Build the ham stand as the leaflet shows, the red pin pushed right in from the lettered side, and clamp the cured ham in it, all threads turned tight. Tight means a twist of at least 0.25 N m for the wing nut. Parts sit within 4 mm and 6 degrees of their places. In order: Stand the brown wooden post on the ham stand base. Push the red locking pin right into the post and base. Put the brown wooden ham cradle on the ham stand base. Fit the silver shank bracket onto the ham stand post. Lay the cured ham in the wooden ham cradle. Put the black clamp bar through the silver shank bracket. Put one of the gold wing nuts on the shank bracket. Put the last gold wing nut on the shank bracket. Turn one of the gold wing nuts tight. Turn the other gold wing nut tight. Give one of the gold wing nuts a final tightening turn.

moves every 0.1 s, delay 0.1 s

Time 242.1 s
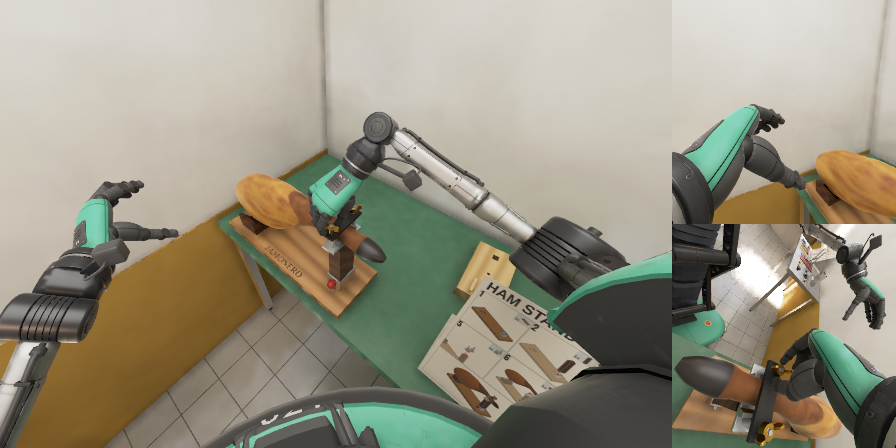C548 R497603342491598515422502437013t515527624i515567626m506544574r490540566l479539559e579574301 L414583334520557580559558443093t515507624i521400625m504399626r488399622l473401605e412596201 E484548

R502473496
R503468495
R503466494
R504469494
R503474496
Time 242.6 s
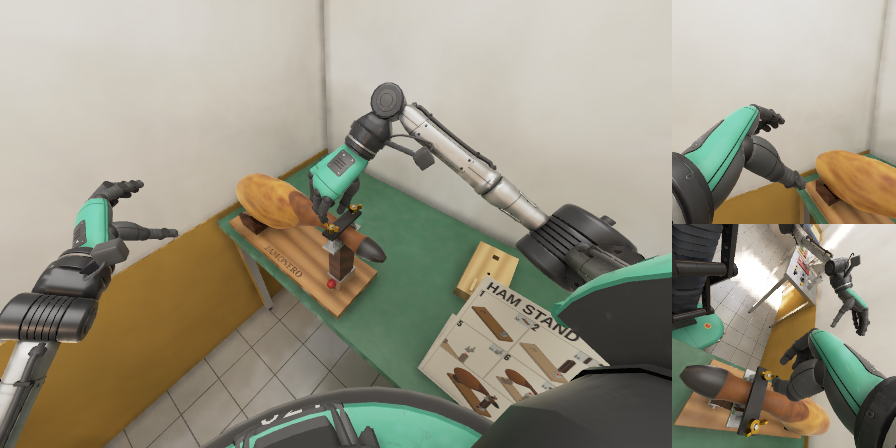C548 R498588340490598515422502437013t515527624i515567626m506543574r490540566l478539559e580569304 L414583334520557580559558444093t515507624i521400625m504399626r488399622l473401605e412596201 E484548

R502483497
R500491499
hold
hold
hold
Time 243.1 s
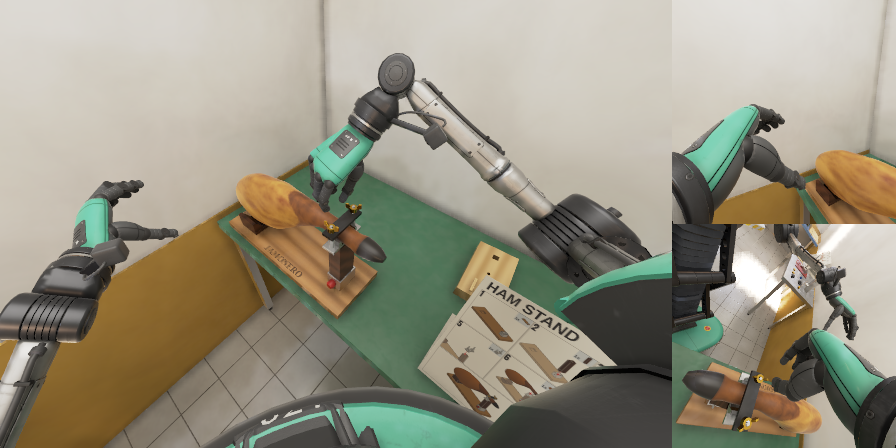C548 R499582339491598515422502437013t515527624i515567626m506543574r490540566l478539559e580568305 L414583334520557580559558443093t515507624i521400625m504399626r488399622l473401605e412596201 E484548

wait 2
B500500494
B501501479
B503502461
B504503446
B504503438
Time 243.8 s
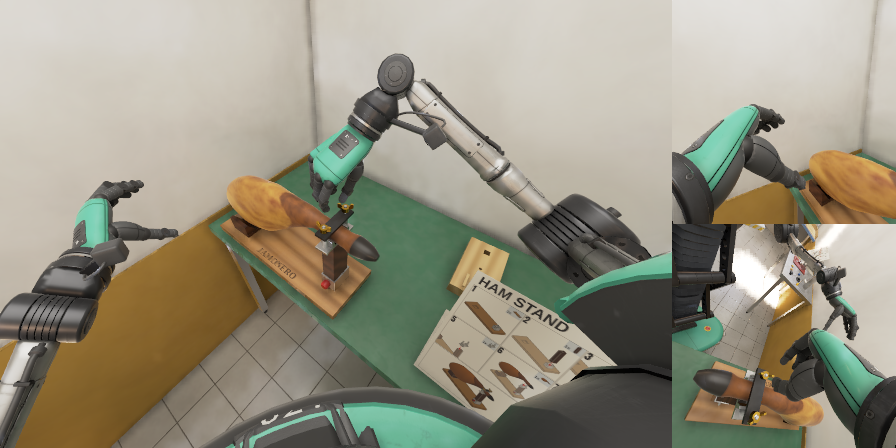C548 R499582339491598515422502437013t515527624i515567626m506543574r490540566l478539559e581568304 L414583334520557580559558444093t515507624i521400625m504399626r488399622l473401605e411596203 E484548

B504503437
B504503443
B503503456
B501502474
hold
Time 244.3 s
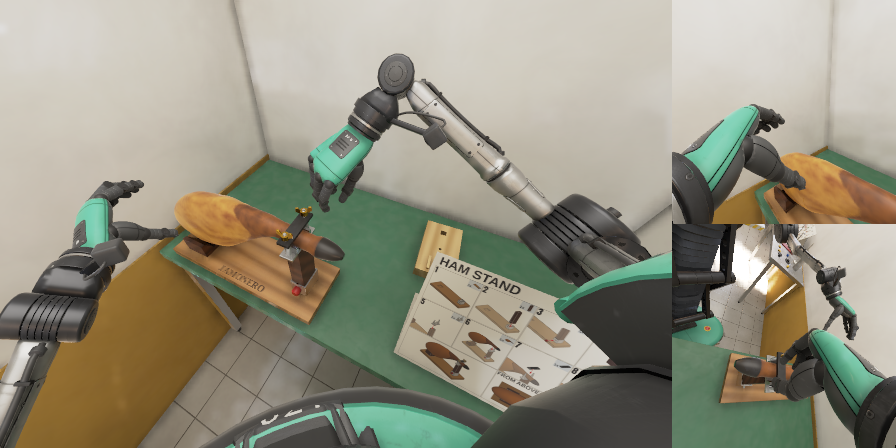C548 R499582339491598515422502437013t515527624i515567626m506543574r490540566l478539559e580568304 L414583334520557580559558443093t515507624i521400625m504399626r488399622l473401605e412596201 E484548

hold
hold
hold
hold
Rt504502500i500502500m500500501
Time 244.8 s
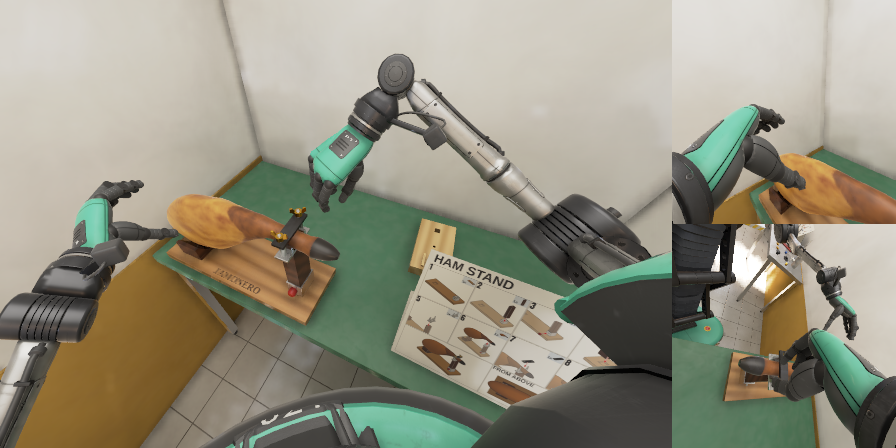C548 R499582339491598515422502437013t515527624i515567626m506543574r490540566l478539559e580568305 L414583334520557580559558444093t515507624i521400625m504399626r488399622l473401605e412596201 E484548

Rt527513497i499519500m499502517r500500505l500500501
Rt546533485i502551491m498527545r499507532l500499514
Rt546550469i505564479m497579544r495547553l493521540
Rt522558458i510552475m499599515r493592534l482564537
Rt497547463i509526482m500582482r494592502l482578514
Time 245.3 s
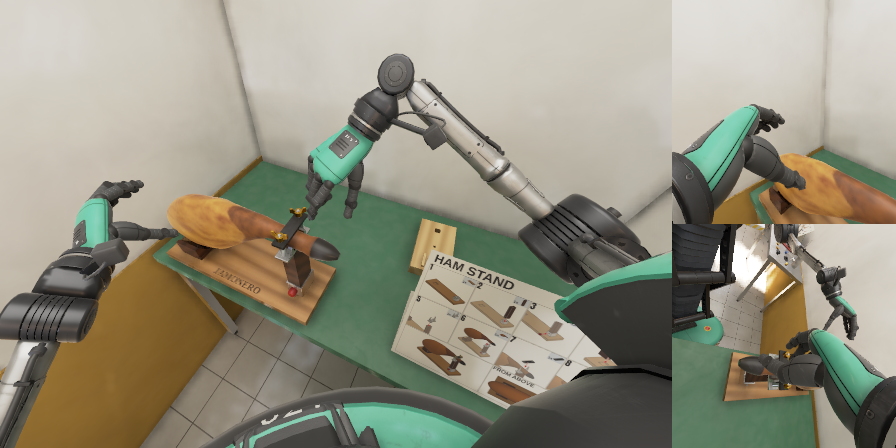C548 R499582339491598515422502437028t567565604i518623614m503593627r487563614l477546589e580568305 L414583334520557580559558444093t515507624i521400625m504399626r488399622l473401605e412596201 E484548

Rt486528478i507510492l487561487
Rt491510493i502499501m501512490l497522488
Rt496495505i495477518m500480514r501495504l499506495
Rt494479512i491445527m499431521r502454517l502481512
Rt484465512i492422520m501400489r506413497l510444511
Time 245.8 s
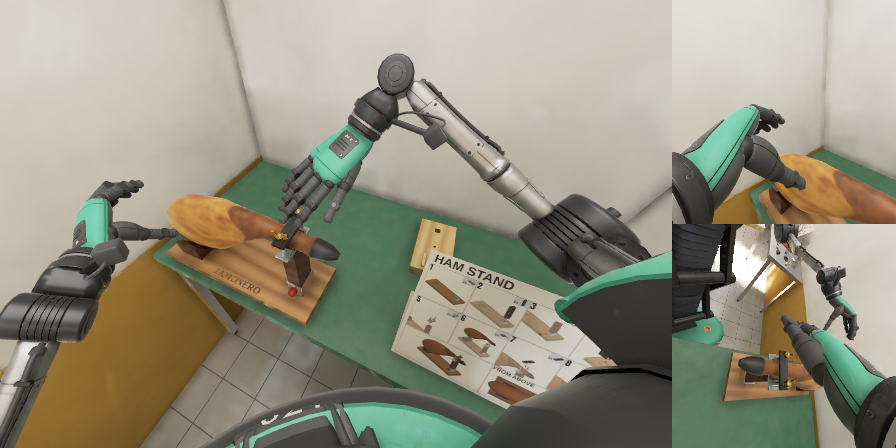C548 R499582339491598515422502437019t558599579i522627613m504639614r483634607l460618590e580568305 L414583334520557580559558444093t515507624i521400625m504399626r488399622l473401605e412596201 E484548

Rt472456502i497433506m502419458r506414460l517424482
Rt472461496m503461455r504450451l513443459
Ri501485497r502486468l510478462
Rt489488498i500496499m500498493l503498482
Rt494497496m500499495r500500494l501500495
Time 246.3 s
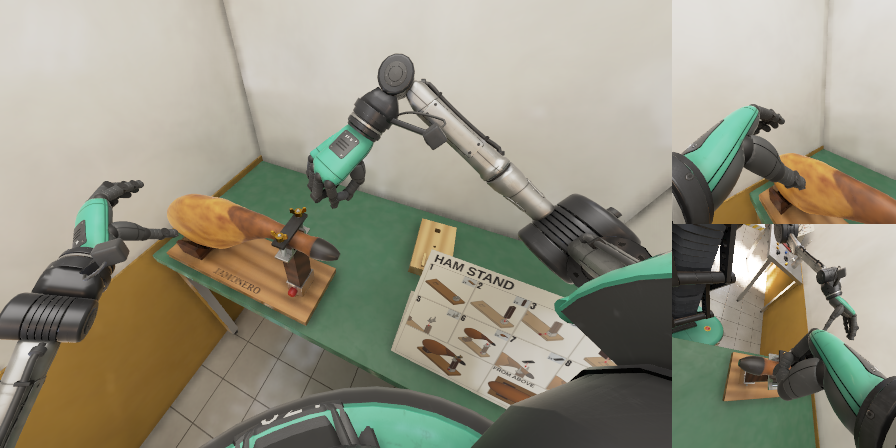C548 R499582339491598515422502437000t526546585i517550625m506544579r490540571l477539563e580568305 L414583334520557580559558443093t515507624i521400625m504399626r488399622l473401605e412596201 E484548

R499500500500501500500t498499497l500500497 L502500502499501501500
R497500500499504501500t499500498 L505500505498503502500
R494501500498508502500t499500498 L509500510497507504500
R491502501498512503500 L514501515495511506500
R488503501497514504500 L517501519494513507500
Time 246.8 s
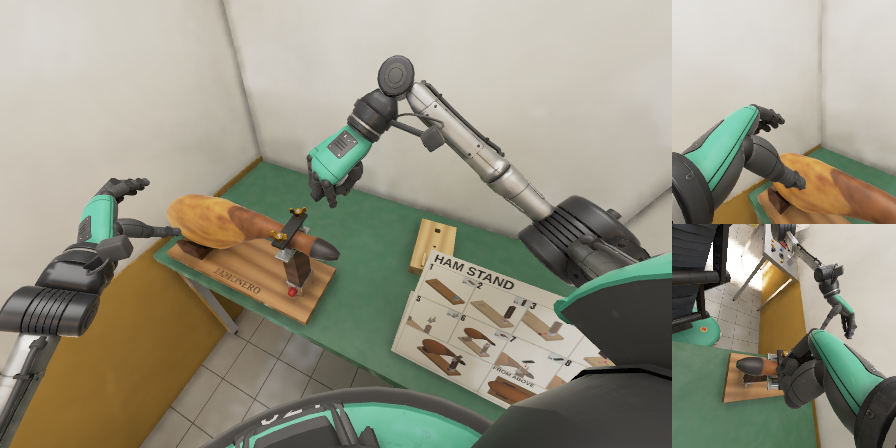C548 R497582339490599514418499443000t521544581i517548624m506543574r490540566l477539560e580569304 L417583337523560576552558438093t515507624i521400625m504399626r488399622l473401605e405592206 E484548

R487503501497516504500 L519501520493515508500
R486503501497517504500 L519501519493516509500
R486503501497517504500 L518500518494516509500
R486503500497517505500 L518501518495516509500
R486502501497518505500 L517502518495516509500
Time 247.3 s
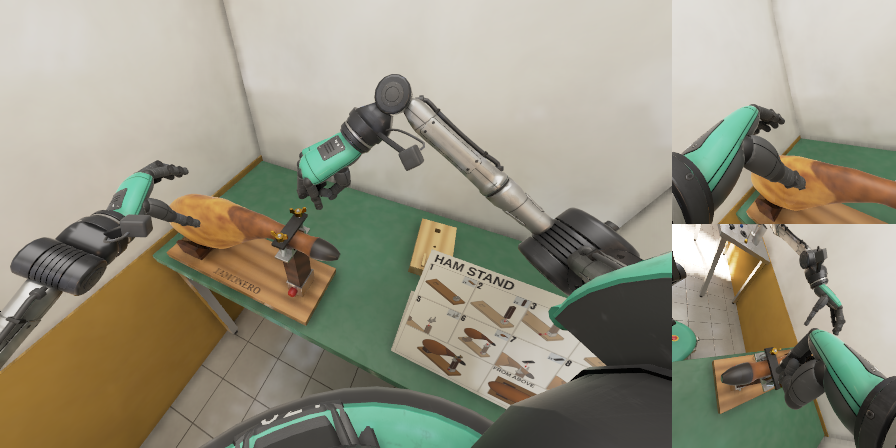C548 R490584339487598511405491470000t521544581i517547624m506543574r490540566l477539560e580573301 L427584346532572561525556421093t515507624i521400625m504399626r487399622l473401605e388579221 E484548

R487503501497518505500 L515503518495517510500
R487503501497517504500 L514503518496517510500
R486503501497517504500 L512505518498517509500
R486503500497518504500 L512507518499517509500
R486503500497518505500 L511509517499517510500
